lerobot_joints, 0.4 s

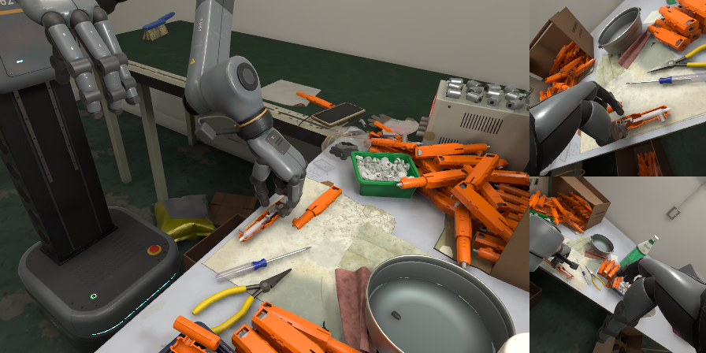R joints 60 65 -31 123 65 -98 60, 559 -175 1036, 0 0 -100, 100 0 0, 96, tips 17 -13 122, 29 106 124, 6 107 125, -18 107 121. L joints 103 31 -118 82 77 -50 93, 690 34 784, -10 1 -100, -97 -20 9, 10, tips 17 -28 123, 25 -65 125, 6 -44 75, -13 -40 67. Torso joints 517. Camera 956 -388 1192, -46 67 -57, 82 58 2
{"right_j1.pos": 59.7, "right_j2.pos": 65.1, "right_j3.pos": -30.6, "right_j4.pos": 123.4, "right_j5.pos": 64.6, "right_j6.pos": -98.1, "right_j7.pos": 59.6, "right_grip.pos": 100, "right_thumb_x.pos": 16.8, "right_thumb_y.pos": -12.7, "right_thumb_z.pos": 121.9, "right_index_x.pos": 29.1, "right_index_y.pos": 105.9, "right_index_z.pos": 123.5, "right_middle_x.pos": 5.6, "right_middle_y.pos": 107.0, "right_middle_z.pos": 124.6, "right_ring_x.pos": -18.0, "right_ring_y.pos": 106.8, "right_ring_z.pos": 121.1, "left_j1.pos": 103.2, "left_j2.pos": 30.9, "left_j3.pos": -117.9, "left_j4.pos": 81.6, "left_j5.pos": 77.2, "left_j6.pos": -49.8, "left_j7.pos": 93.3, "left_grip.pos": 10, "left_thumb_x.pos": 16.7, "left_thumb_y.pos": -27.9, "left_thumb_z.pos": 123.4, "left_index_x.pos": 25.1, "left_index_y.pos": -64.9, "left_index_z.pos": 124.5, "left_middle_x.pos": 5.6, "left_middle_y.pos": -43.8, "left_middle_z.pos": 74.7, "left_ring_x.pos": -13.1, "left_ring_y.pos": -40.3, "left_ring_z.pos": 66.9, "t1.pos": 517.4}

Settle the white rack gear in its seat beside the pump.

{"right_j1.pos": 59.7, "right_j2.pos": 65.1, "right_j3.pos": -30.6, "right_j4.pos": 123.5, "right_j5.pos": 64.7, "right_j6.pos": -98.1, "right_j7.pos": 59.6, "right_grip.pos": 100, "right_thumb_x.pos": 16.8, "right_thumb_y.pos": -12.7, "right_thumb_z.pos": 121.9, "right_index_x.pos": 29.1, "right_index_y.pos": 105.9, "right_index_z.pos": 123.5, "right_middle_x.pos": 5.6, "right_middle_y.pos": 107.0, "right_middle_z.pos": 124.6, "right_ring_x.pos": -18.0, "right_ring_y.pos": 106.8, "right_ring_z.pos": 121.1, "left_j1.pos": 102.6, "left_j2.pos": 30.7, "left_j3.pos": -117.9, "left_j4.pos": 81.3, "left_j5.pos": 77.0, "left_j6.pos": -49.5, "left_j7.pos": 93.3, "left_grip.pos": 10, "left_thumb_x.pos": 16.8, "left_thumb_y.pos": -27.7, "left_thumb_z.pos": 123.4, "left_index_x.pos": 25.0, "left_index_y.pos": -65.1, "left_index_z.pos": 124.6, "left_middle_x.pos": 5.6, "left_middle_y.pos": -43.3, "left_middle_z.pos": 74.8, "left_ring_x.pos": -13.1, "left_ring_y.pos": -40.2, "left_ring_z.pos": 66.3, "t1.pos": 517.5}
